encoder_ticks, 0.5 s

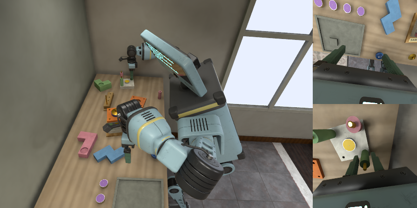R joints 123 76 -92 85 91 -90 -2, 493 -546 887, 1 1 -100, 20 -98 0, 37. L joints 15 124 38 126 127 -85 50, 365 296 1058, 0 0 -100, 0 -100 0, 110. Torso joints 358. Base. Camera 275 786 1717, 0 -77 -64, -100 -5 7
3445,2913,1003,3019,3080,1029,2021,37,2216,3459,2480,3484,3492,1086,2622,110,358,0,0,2048

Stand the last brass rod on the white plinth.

3499,2901,1055,3008,3085,924,2025,37,2215,3459,2480,3484,3492,1086,2622,110,358,0,0,2048
